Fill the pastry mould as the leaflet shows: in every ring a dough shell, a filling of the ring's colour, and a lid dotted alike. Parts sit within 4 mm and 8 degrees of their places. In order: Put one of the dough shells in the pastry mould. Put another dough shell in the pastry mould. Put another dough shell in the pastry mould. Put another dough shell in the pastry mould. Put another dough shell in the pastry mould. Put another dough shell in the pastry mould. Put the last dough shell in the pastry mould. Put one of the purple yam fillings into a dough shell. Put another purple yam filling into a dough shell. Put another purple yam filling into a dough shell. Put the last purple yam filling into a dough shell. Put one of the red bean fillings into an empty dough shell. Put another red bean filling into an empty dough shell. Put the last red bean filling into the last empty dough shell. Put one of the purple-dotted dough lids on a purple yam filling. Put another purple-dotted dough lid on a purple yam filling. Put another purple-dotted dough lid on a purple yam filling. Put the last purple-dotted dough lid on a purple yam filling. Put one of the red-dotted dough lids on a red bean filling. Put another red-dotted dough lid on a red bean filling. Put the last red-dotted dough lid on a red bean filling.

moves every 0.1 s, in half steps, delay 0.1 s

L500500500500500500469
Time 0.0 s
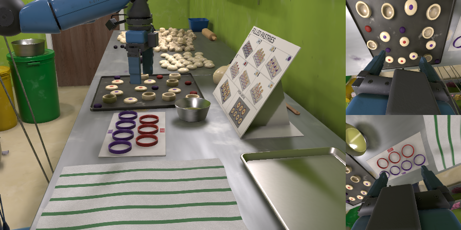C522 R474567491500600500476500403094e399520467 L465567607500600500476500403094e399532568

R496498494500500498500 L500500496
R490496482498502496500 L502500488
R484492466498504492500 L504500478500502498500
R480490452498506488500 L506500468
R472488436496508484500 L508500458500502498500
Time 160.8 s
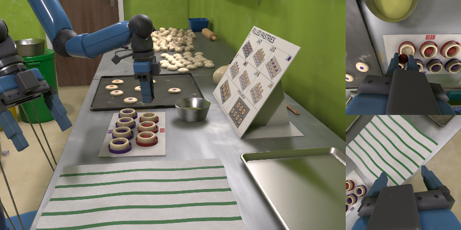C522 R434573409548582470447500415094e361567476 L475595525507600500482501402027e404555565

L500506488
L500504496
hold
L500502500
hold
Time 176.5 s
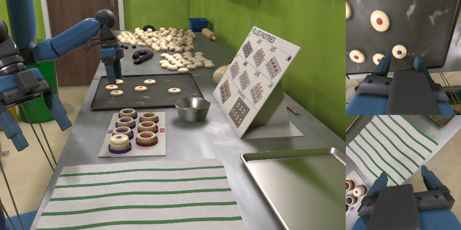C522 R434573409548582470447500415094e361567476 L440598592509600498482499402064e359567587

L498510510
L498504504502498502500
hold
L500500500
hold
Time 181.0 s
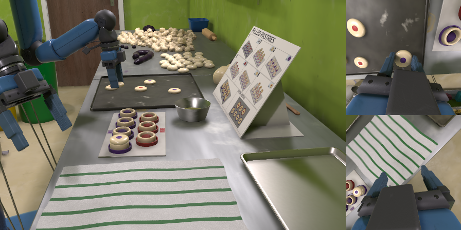C522 R434573409548582470447500415094e361567476 L445594564512599499482501402048e368567586

L520488394
L520492394
L520494396
L520496396
L520498394
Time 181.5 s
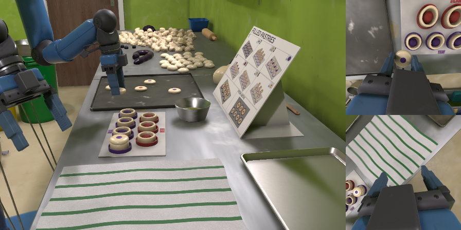C522 R434573409548582470447500415094e361567476 L451592535512599498482501402048e382565576

L520498394
L520502396498500502500
L520504396
L518506404500500502500
L516508416500500504500
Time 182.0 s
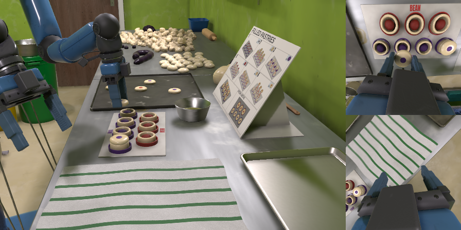C522 R434573409548582470447500415094e361567476 L456593507511599499482501402048e394558560

L514510432
L510512446498502502500
L506512464500502504500
L504512478500500504500
L502508488
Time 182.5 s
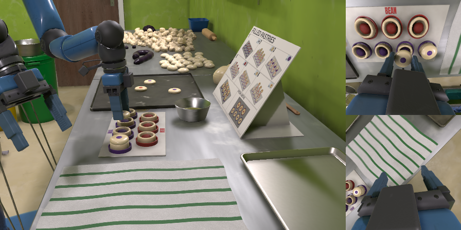C522 R434573409548582470447500415094e361567476 L458596493507600499482500402048e399552551

L500506496
L500502500500500502500
L500500500
hold
hold
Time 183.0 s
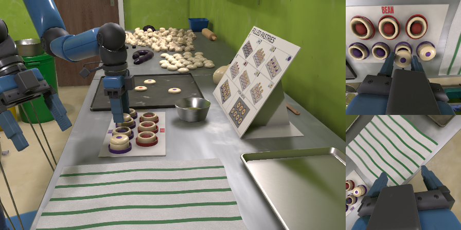C522 R434573409548582470447500415094e361567476 L458597493506600499482500402048e400551550

hold
L500508500
L500516500
L498524502
L498526500
L500522500
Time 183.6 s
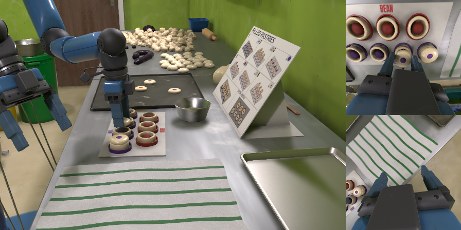C522 R434573409548582470447500415094e361567476 L458601493506600499482500402048e399552551

L500516500
L500512500
L500508500
L500506500
hold
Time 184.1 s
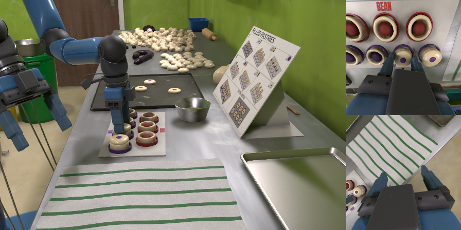C522 R434573409548582470447500415094e361567476 L458605493506600499482500402048e399552551

hold
hold
L500500500500500500517
hold
hold
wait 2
